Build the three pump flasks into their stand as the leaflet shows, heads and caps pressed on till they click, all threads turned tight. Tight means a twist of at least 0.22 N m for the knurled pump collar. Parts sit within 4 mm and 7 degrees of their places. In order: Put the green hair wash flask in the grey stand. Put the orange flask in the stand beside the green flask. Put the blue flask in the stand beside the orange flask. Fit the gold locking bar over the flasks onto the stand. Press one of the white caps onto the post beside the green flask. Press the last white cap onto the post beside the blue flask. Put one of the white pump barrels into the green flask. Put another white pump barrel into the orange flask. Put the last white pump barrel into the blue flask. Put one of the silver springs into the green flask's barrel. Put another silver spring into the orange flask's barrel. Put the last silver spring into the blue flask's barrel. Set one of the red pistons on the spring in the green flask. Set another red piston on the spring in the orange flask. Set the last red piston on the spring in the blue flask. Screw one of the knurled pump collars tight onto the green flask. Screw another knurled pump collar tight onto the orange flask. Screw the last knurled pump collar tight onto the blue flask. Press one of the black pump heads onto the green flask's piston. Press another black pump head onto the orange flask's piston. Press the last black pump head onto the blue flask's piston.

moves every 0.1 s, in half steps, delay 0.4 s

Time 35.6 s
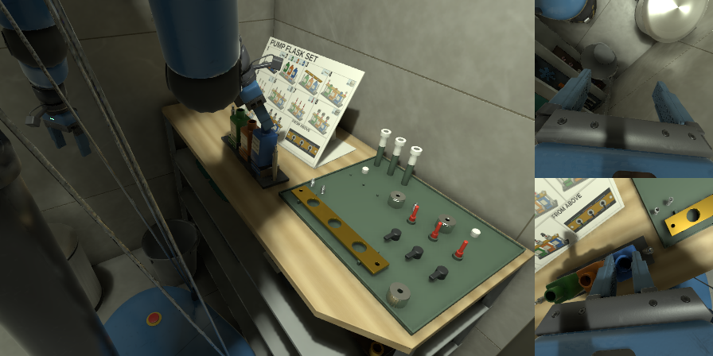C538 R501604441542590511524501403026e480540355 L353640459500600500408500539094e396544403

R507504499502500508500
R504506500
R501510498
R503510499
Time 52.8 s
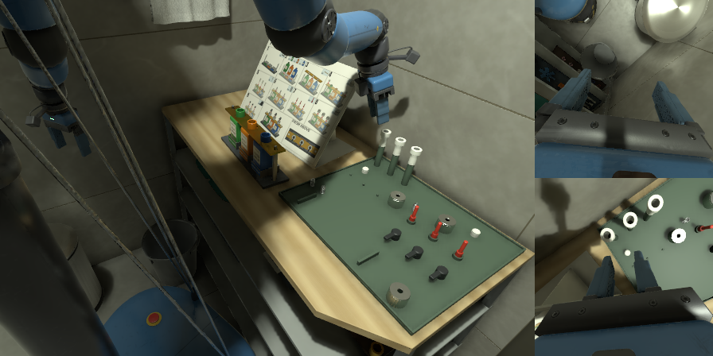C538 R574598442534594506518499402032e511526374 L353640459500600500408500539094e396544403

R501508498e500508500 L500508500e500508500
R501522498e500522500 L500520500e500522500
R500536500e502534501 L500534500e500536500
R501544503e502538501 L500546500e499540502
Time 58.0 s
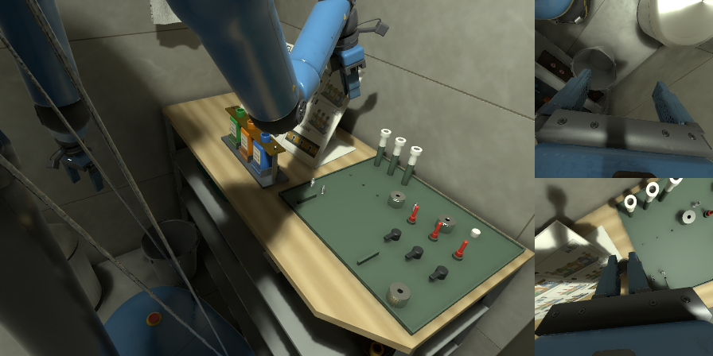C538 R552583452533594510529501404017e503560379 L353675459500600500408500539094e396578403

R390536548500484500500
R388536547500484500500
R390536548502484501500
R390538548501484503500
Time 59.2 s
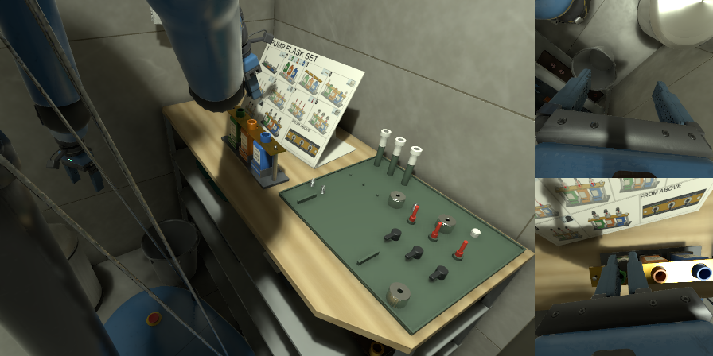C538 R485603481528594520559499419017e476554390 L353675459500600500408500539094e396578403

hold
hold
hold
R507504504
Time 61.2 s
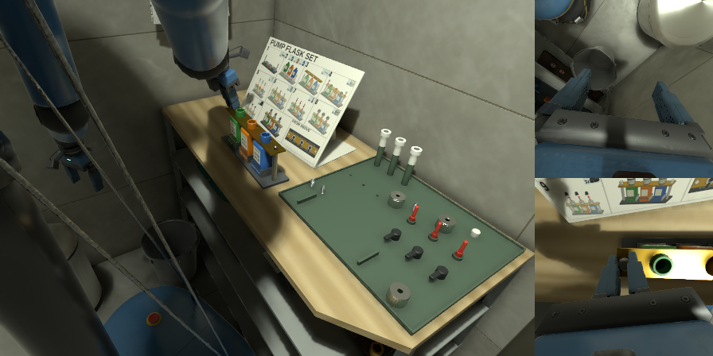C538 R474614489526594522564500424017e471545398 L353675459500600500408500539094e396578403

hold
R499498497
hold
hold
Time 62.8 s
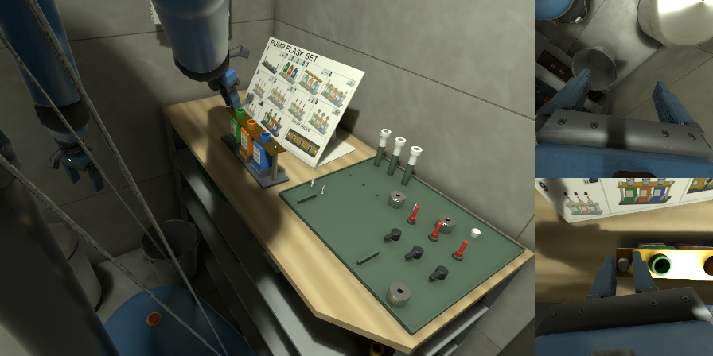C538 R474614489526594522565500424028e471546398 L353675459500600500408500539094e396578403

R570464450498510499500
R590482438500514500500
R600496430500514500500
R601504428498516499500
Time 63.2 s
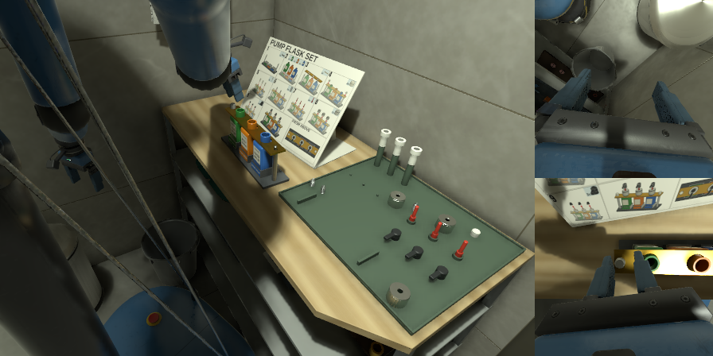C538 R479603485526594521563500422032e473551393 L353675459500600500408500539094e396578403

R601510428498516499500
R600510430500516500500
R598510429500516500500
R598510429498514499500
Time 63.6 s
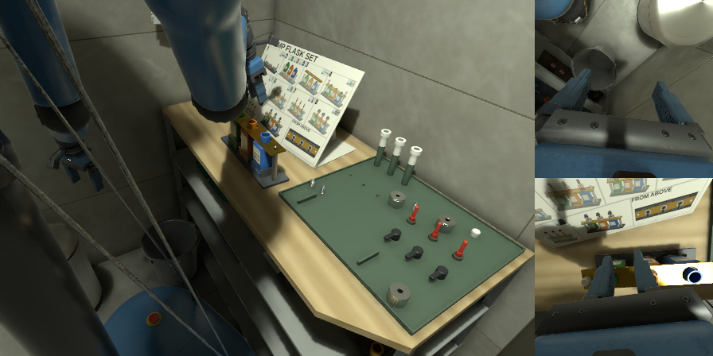C538 R500601471528594519554500416032e482561382 L353675459500600500408500539094e396578403

R601510428498514499500
R600510430498516499500
R597512431500516500500
R597516431501514498500
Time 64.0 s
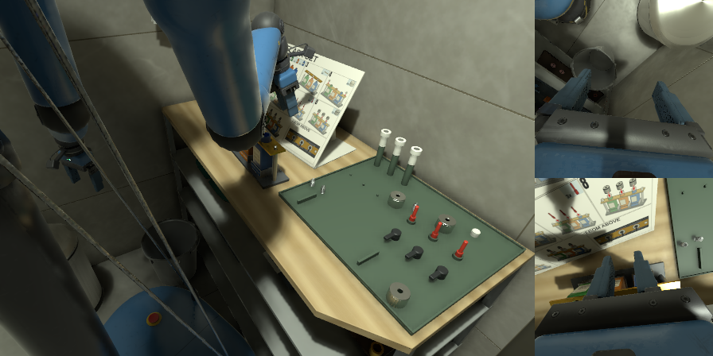C538 R522603455530594515544500410032e489568370 L353675459500600500408500539094e396578403

R597520431499514497500
R597520431498514499500
R595524430500516500500
R594526432501516498500
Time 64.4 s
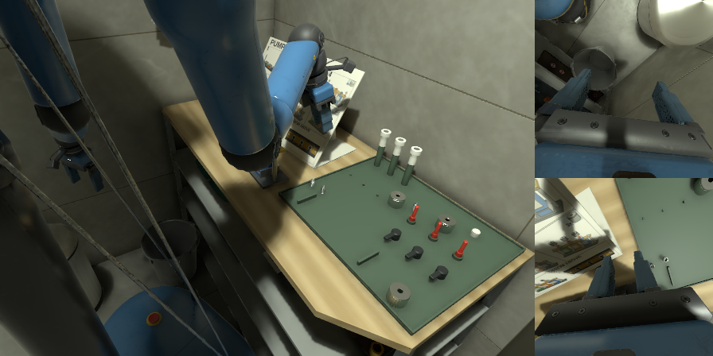C538 R544606440532594512534501406032e495571362 L353675459500600500408500539094e396578403

R596526432499514497500
R596526432498514499500
R596526432500514500500
R594528432501514498500
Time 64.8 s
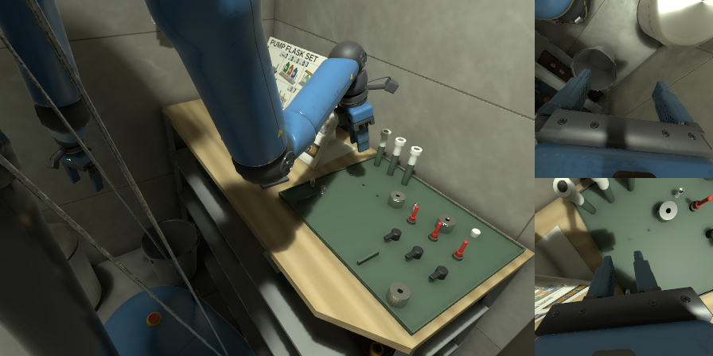C538 R565612424533594508522501403032e500572356 L353675459500600500408500539094e396578403

R594528432499514497500
R596526432498514499500
R596526432500516500500
R595528434501514498500
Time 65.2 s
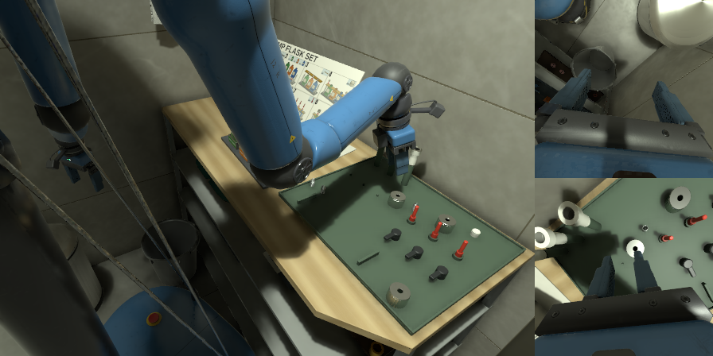C538 R587618409534594504512500401032e508570353 L353675459500600500408500539094e396578403

R592530435499514497500
R588532437498514499500
R570532450500510500500
R548526468501506498500
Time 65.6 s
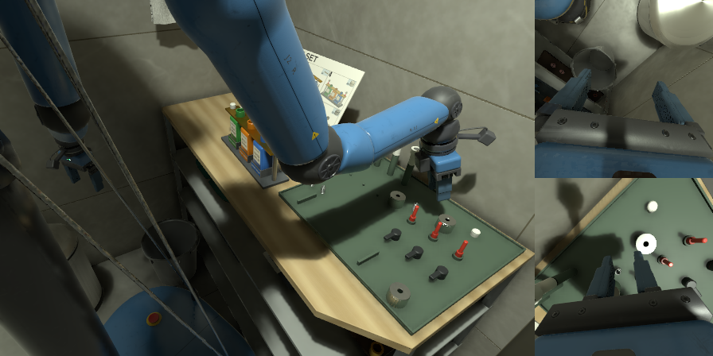C538 R608625394534594501501500400032e520566353 L353675459500600500408500539094e396578403

R525516484499504497500
R509504496
hold
hold
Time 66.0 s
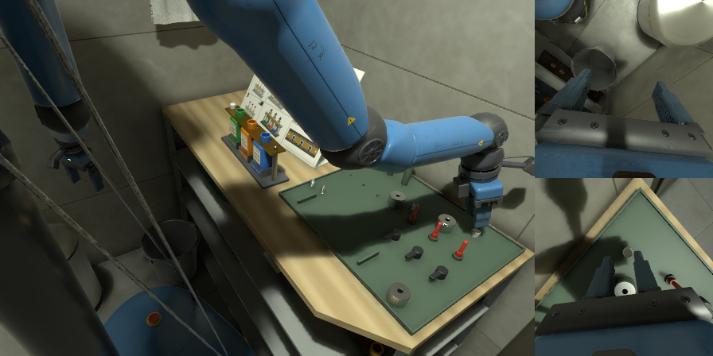C538 R624632383534594498493500400032e533558352 L353675459500600500408500539094e396578403

hold
hold
hold
R499498502
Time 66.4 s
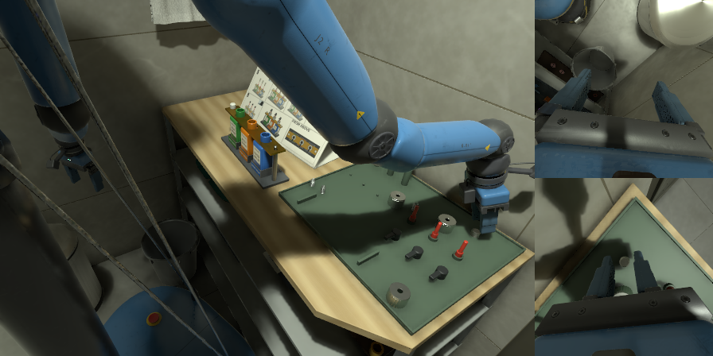C538 R625632382535594497492500400032e534557353 L353675459500600500408500539094e396578403

hold
hold
hold
R500514500
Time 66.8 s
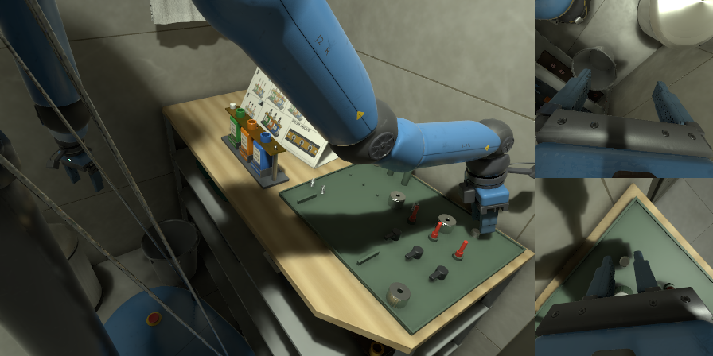C538 R625632382535594497492500400032e534557353 L353675459500600500408500539094e396578403

R500526500
R500530500
R500528500
R500518500
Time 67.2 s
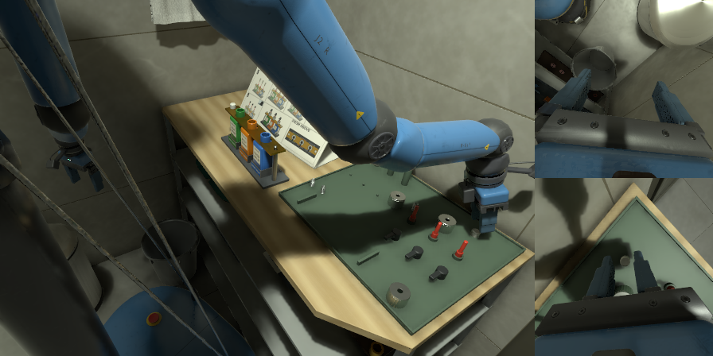C538 R625634382535594497492500400032e534557353 L353675459500600500408500539094e396578403

R498508499
R498504499
hold
hold
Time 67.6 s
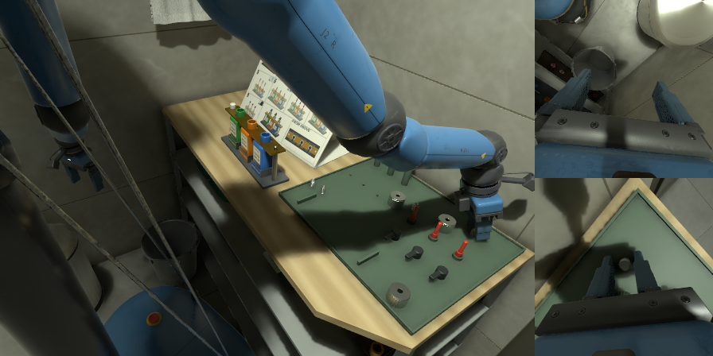C538 R625639382534594497492500400032e537554354 L353675459500600500408500539094e396578403

R500498500502500501476
hold
R500500500
hold
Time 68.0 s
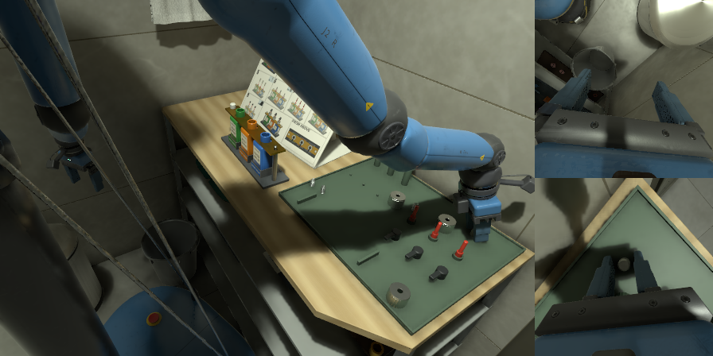C538 R625640382535594497492500400032e537554354 L353675459500600500408500539094e396578403

hold
hold
hold
hold
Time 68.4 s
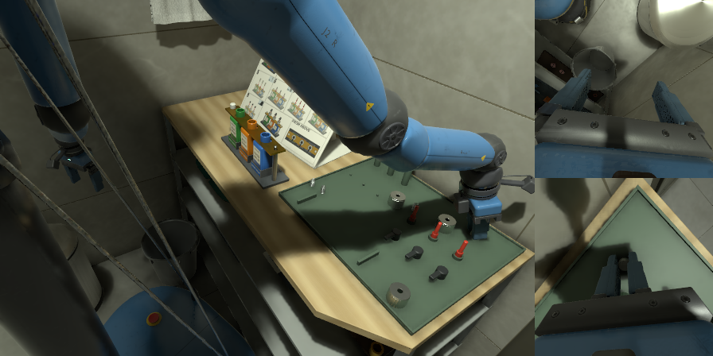C538 R625640382534594498492500400017e537554354 L353675459500600500408500539094e396578403

R499476502
R494452503
R469442510498496499500
R445440520498494499500
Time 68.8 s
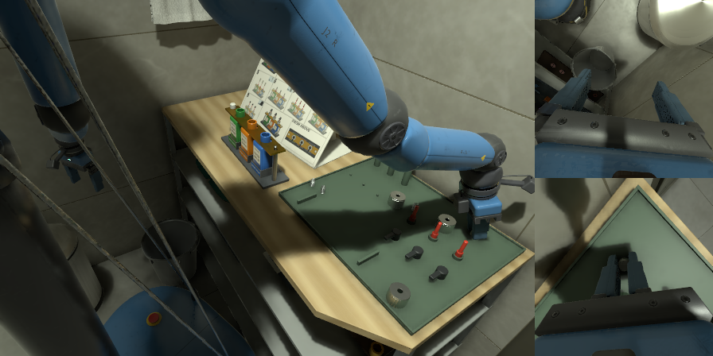C538 R625640382534594498492500400017e537554354 L353675459500600500408500539094e396578403

R421450529499490502500
R403466537499488502500
R392478540499488502500
R391480542500486500500
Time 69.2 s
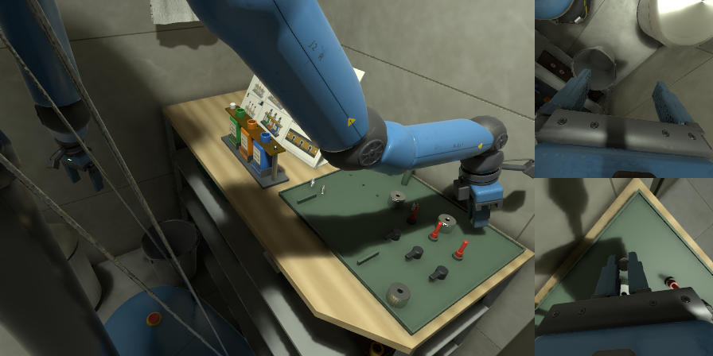C538 R618628385535594498494500400017e527563351 L353675459500600500408500539094e396578403

R390482543500486500500
R388482542499486502500
R388482542501486503500
R391484542501486503500
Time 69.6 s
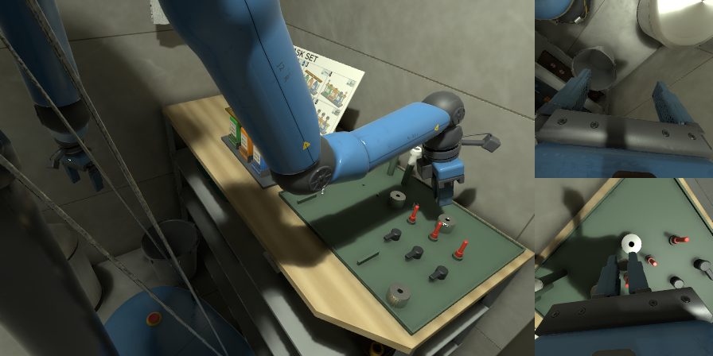C538 R596621393535594501504500400017e509571348 L353675459500600500408500539094e396578403

R391484542499486502500
R388482542500486500500
R388482542500486500500
R389482541499486502500
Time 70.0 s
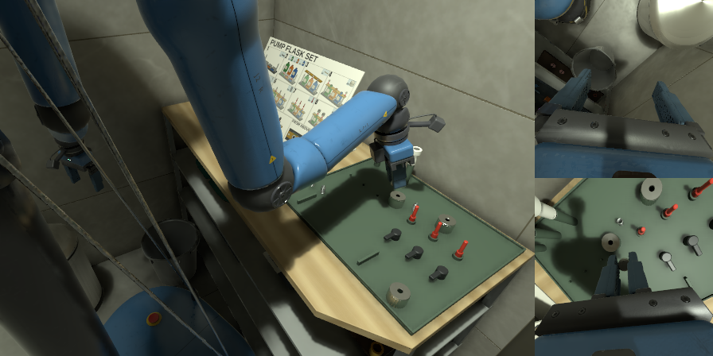C538 R572617403534594505515500401017e496575344 L353675459500600500408500539094e396578403

R390482543501486503500
R390484543501486503500
R388484542499486502500
R391482542499486502500
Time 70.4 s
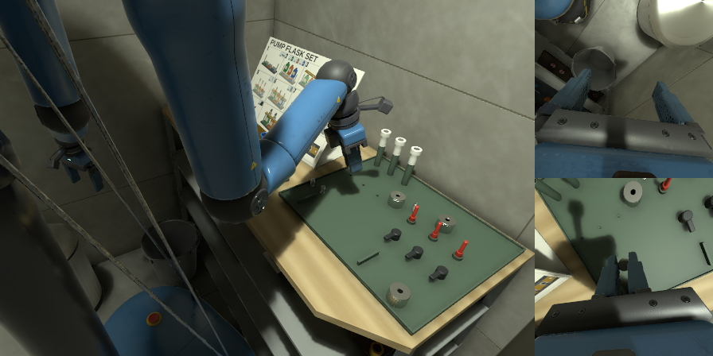C538 R547613412534594508525499403017e487577340 L353675459500600500408500539094e396578403

R394482541501488503500
R399486539502488501500
R418494531500490500500
R442502522499492502500
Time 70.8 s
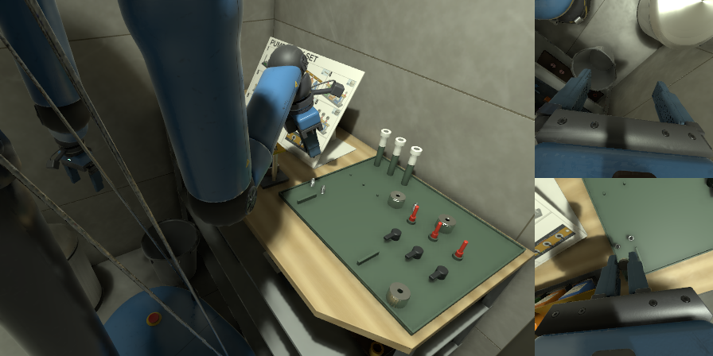C538 R523609421533594512535499406017e484577341 L353675459500600500408500539094e396578403

R470502513
R490500506
hold
hold
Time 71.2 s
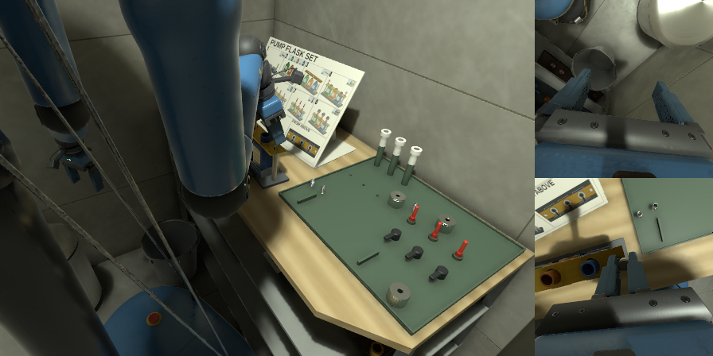C538 R505607428532594514542500409017e482577344 L353675459500600500408500539094e396578403

R508504502
R515510506
R517514507
R512514507
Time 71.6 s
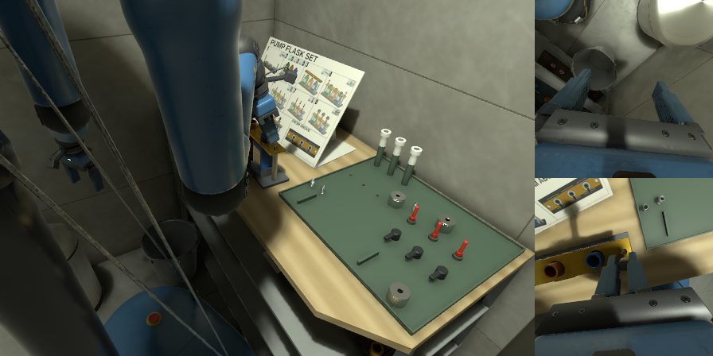C538 R504607428531594514542500409017e482577344 L353675459500600500408500539094e396578403

R507514504
R502512501
R500514500
R500516500
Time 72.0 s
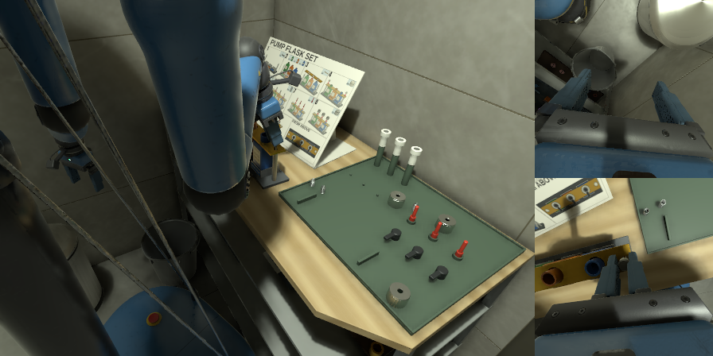C538 R507610430531594514542500409017e482577345 L353675459500600500408500539094e396578403

R501518498
R500518500
R500516500
R500514500
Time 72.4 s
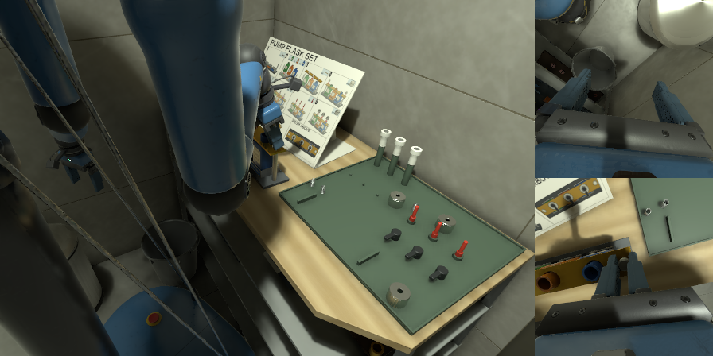C538 R507613430531594514542500409017e482577344 L353675459500600500408500539094e396578403

R500508500
R501502498
R500498500
R500496500
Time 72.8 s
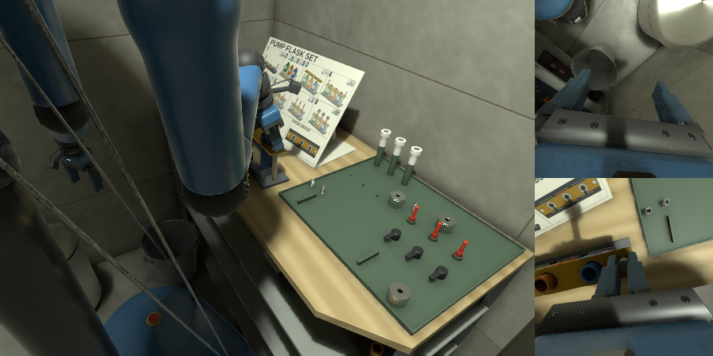C538 R507614430532594515542500409017e482577344 L353675459500600500408500539094e396578403

R500494500
hold
hold
R500500500
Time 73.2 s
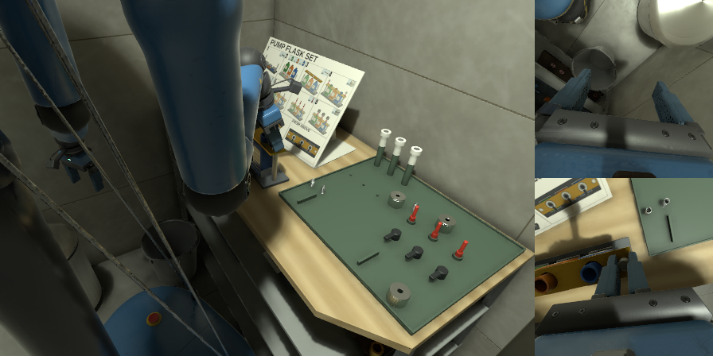C538 R507614430531594514542500409017e482577344 L353675459500600500408500539094e396578403

hold
hold
hold
R500500500500500500511
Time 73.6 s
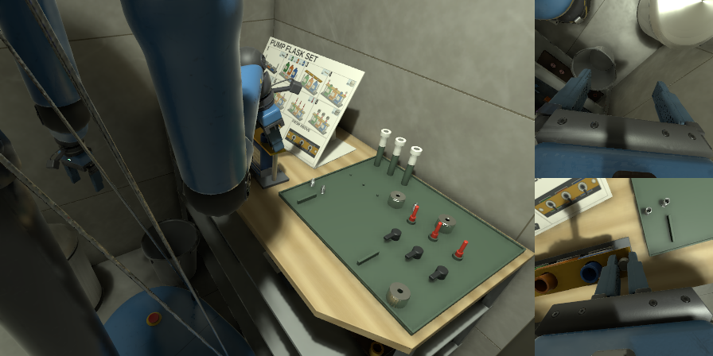C538 R507614430531594514542500409017e482577344 L353675459500600500408500539094e396578403

hold
hold
hold
R501490498
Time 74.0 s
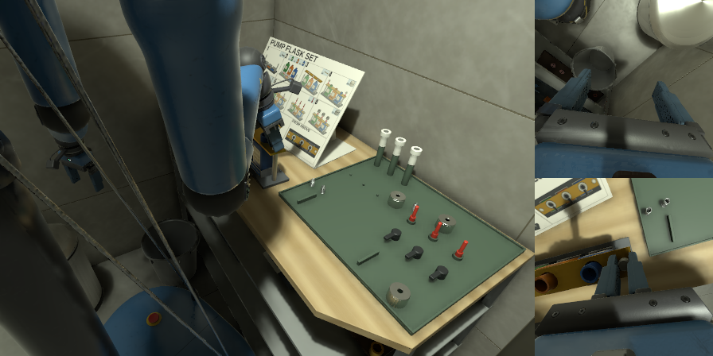C538 R507614430531594515542500409017e482577344 L353675459500600500408500539094e396578403

R501464498
R513446498500500500513
R540446495501500498500
R570456494500500496500
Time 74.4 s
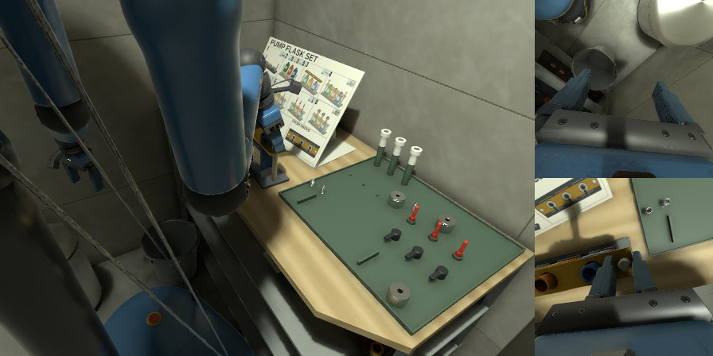C538 R507613430531594515542500409028e482577344 L353675459500600500408500539094e396578403

R599478499501500494500
R618496507504500493500
R624506517504500493500
R622510528502500492500
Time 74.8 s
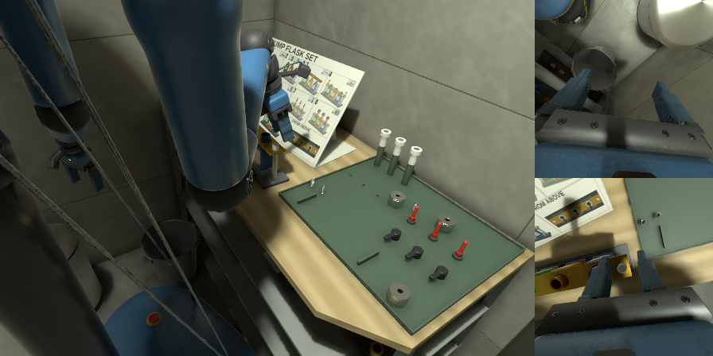C538 R516602429532593515543500410041e484576347 L353675459500600500408500539094e396578403

R618510535502500492500
R617508541504500493500
R616508547504500493500
R612508550504500493500
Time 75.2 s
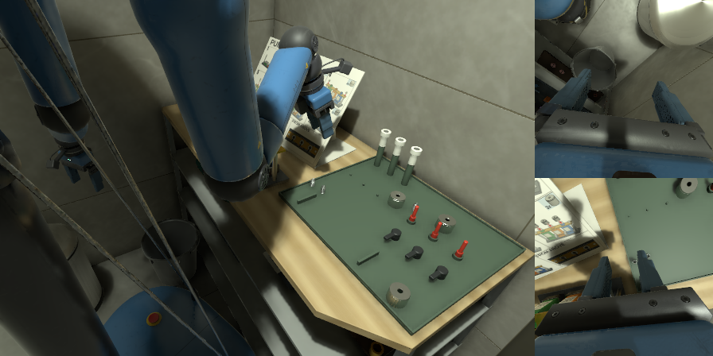C538 R542603433536592517543500410041e491574353 L353675459500600500408500539094e396578403

R607508554504500493500
R597508553503500495500
R573506541502500497500
R547502527502500497500
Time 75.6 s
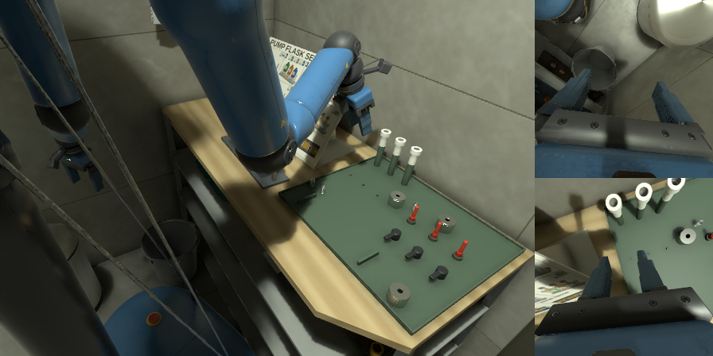C538 R568605443541589519543500410041e503568365 L353675459500600500408500539094e396578403

R520500514
hold
hold
hold
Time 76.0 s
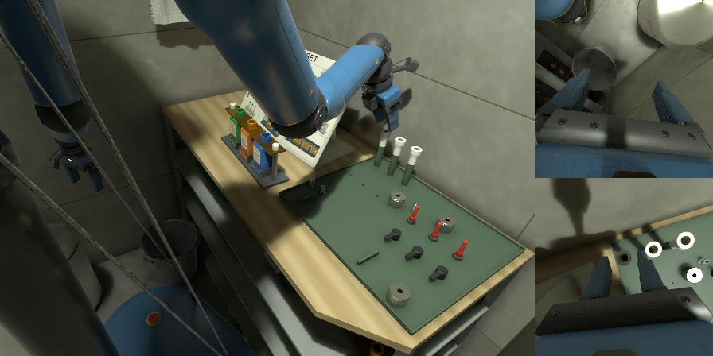C538 R585606452543588520542500409041e513559375 L353675459500600500408500539094e396578403

hold
R500514500
R500526500
R500530500
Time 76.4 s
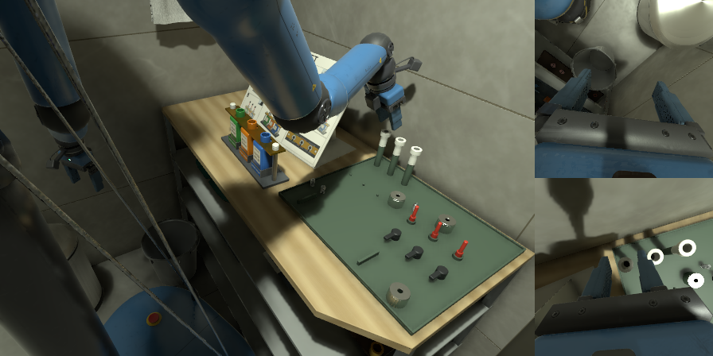C538 R585606452543588520542500409041e514558375 L353675459500600500408500539094e396578403

R500526500
R498518499
R498510499
hold
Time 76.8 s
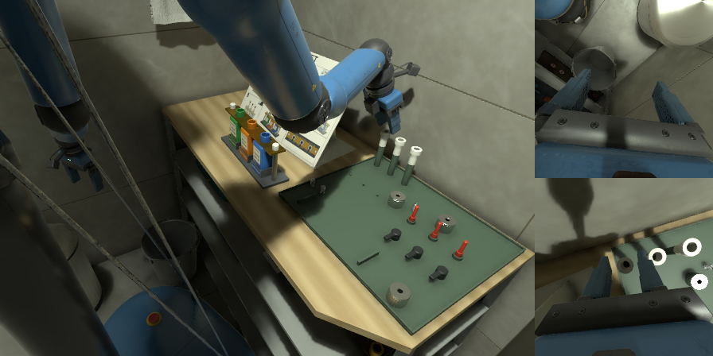C538 R586611452543588520542500409041e514558375 L353675459500600500408500539094e396578403

hold
R500498500500500500474
hold
hold
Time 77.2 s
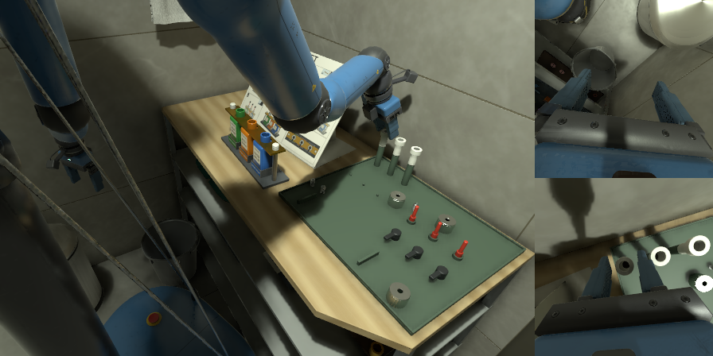C538 R585614452543588520542500409041e514558375 L353675459500600500408500539094e396578403

R500500500
hold
hold
hold
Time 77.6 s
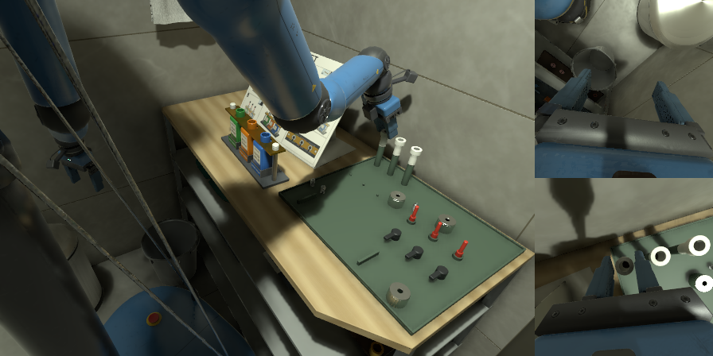C538 R585614452543588520542500409026e514558375 L353675459500600500408500539094e396578403

hold
R500476500
R500448500
R500418500
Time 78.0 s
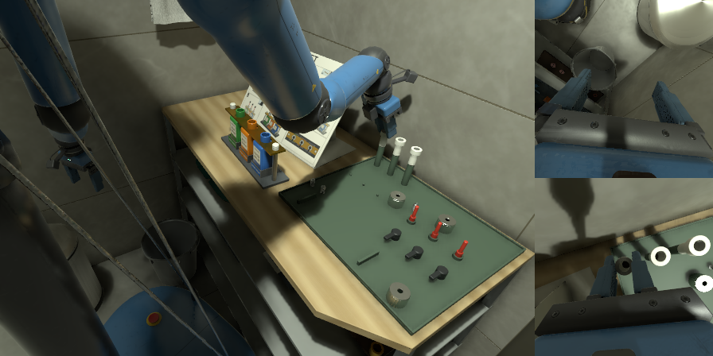C538 R585614452543588520542500409026e514558375 L353675459500600500408500539094e396578403

R494396499
R476390498
R454394497
R432404494
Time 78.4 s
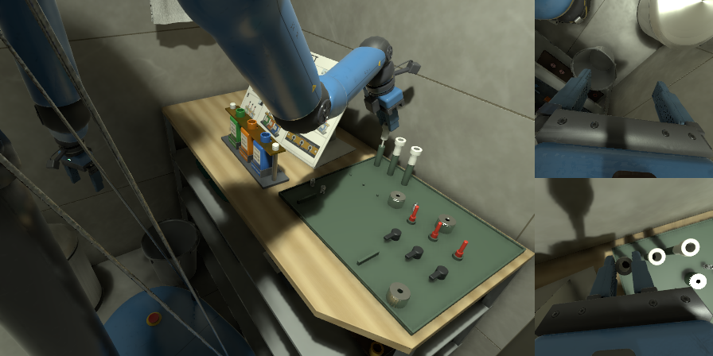C538 R585603452543588520543500409026e514558375 L353675459500600500408500539094e396578403

R418416495
R412426496
R417434497
R434452499
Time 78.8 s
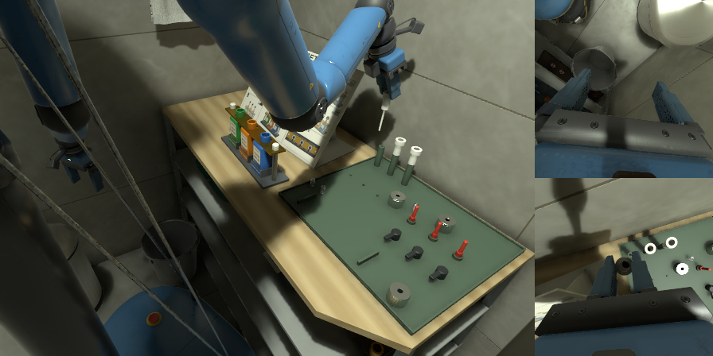C538 R576580451544588521543500410026e511559377 L353675459500600500408500539094e396578403

R451472502
R452486503
R448498503
R440506505
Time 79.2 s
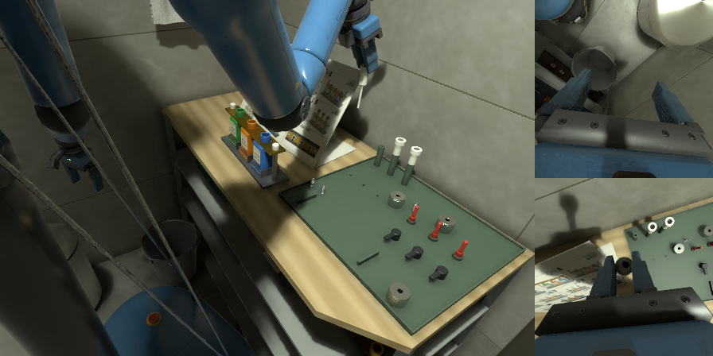C538 R558566451544588521543500410026e505559379 L353675459500600500408500539094e396578403

R430510506
R411514511
R394520516
R386524523
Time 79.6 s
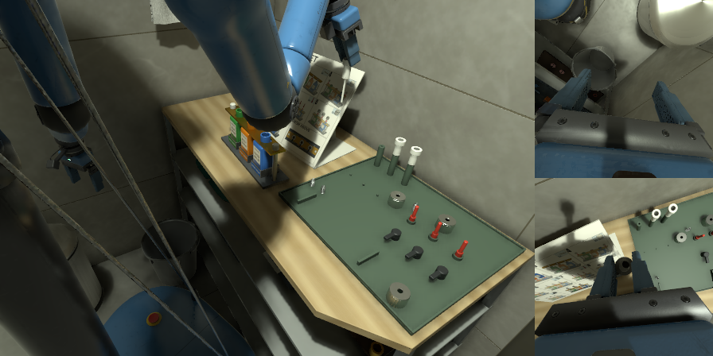C538 R547565451544588520542500409026e499561379 L353675459500600500408500539094e396578403

R386524527
R388524531
R390524536
R389522541
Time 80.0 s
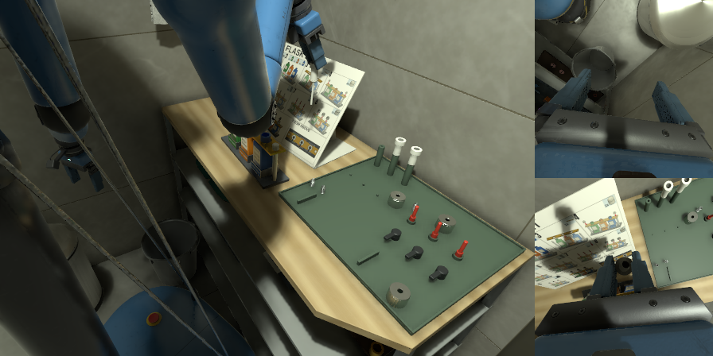C538 R524569455544588520542500409026e489563378 L353675459500600500408500539094e396578403

R392522544
R396522549
R404520551
R425516543
